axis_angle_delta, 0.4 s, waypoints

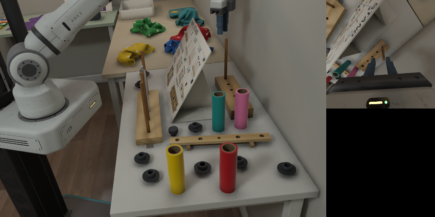R 587 476 256, 0 0 -100, 33 94 0, 30. Camera 734 -673 623, -30 80 -53, 95 29 -9

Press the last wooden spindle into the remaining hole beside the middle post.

position: 1.3 0.7 -1.2; rotation: 0.00 -0.07 -1.00 1.8
